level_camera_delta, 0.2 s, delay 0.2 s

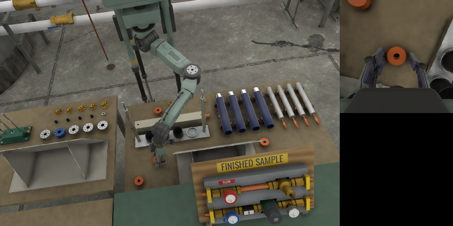R -242 1297 679, -23 97 -9, -35 0 94, 62. Base. Camera 2007, -11 79 60, 99 13 0

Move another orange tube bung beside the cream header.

R500500501500500500474 B500500500
